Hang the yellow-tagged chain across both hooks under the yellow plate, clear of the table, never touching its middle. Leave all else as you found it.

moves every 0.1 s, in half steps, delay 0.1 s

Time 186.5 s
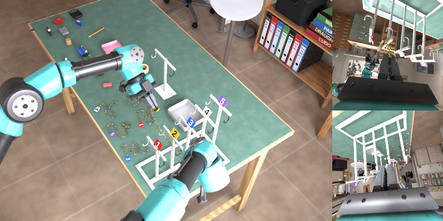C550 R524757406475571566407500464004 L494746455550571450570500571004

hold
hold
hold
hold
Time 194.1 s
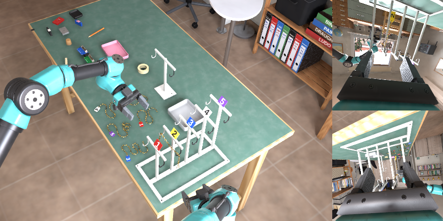C550 R531788393470556577407500464070 L480773472567531433571500571070

hold
hold
hold
hold
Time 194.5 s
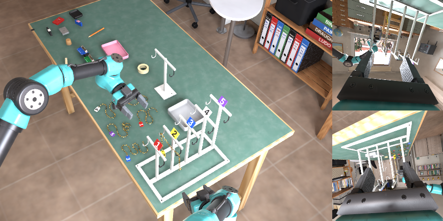C550 R531788393470556577407500464070 L480773472567531433571500571070

hold
hold
hold
hold
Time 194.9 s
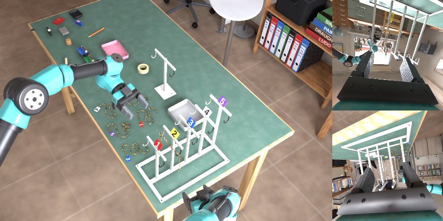C550 R531788393470556577407500464070 L480773472567531433571500571070

hold
hold
hold
hold
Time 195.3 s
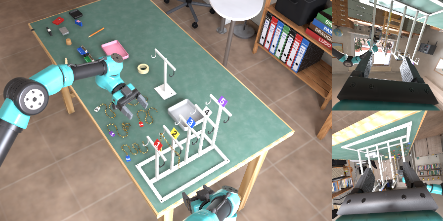C550 R531788393470556577407500464070 L480773472567531433571500571070

hold
hold
hold
hold
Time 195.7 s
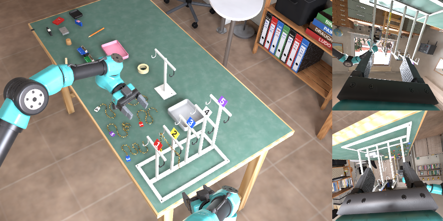C550 R531788393470556577407500464070 L480773472567531433571500571070

hold
hold
hold
hold
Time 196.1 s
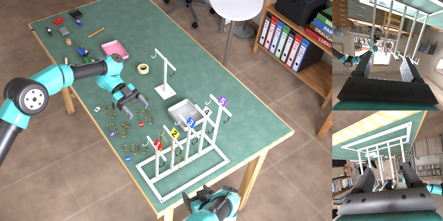C550 R531788393470556577407500464070 L480773472567531433571500571070

hold
hold
hold
hold
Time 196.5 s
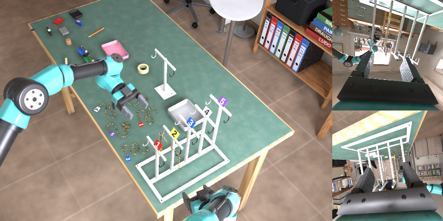C550 R531788393470556577407500464070 L480773472567531433571500571070

hold
hold
hold
hold
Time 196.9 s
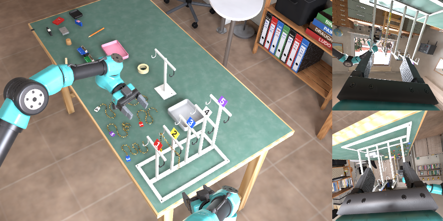C550 R531788393470556577407500464070 L480773472567531433571500571070

done
